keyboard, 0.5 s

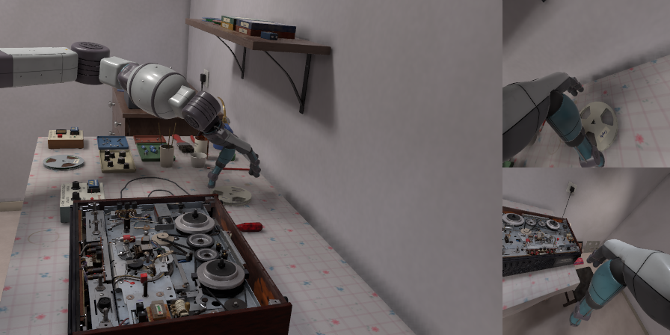R -420 257 590, 0 100 0, 90 0 -43, 119, tips 21 -14 152, 30 130 154, 6 130 155. L -1 515 1313, 2 100 4, -76 4 -65, 119, tips 22 25 145, 30 -141 147, 6 -141 148. Camera 1327, 3 34 94, 100 -10 0

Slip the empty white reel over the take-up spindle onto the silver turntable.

L> a2 f41 w1 q1 thumb 0 -2 1 index 0 1 0 middle 0 -1 0
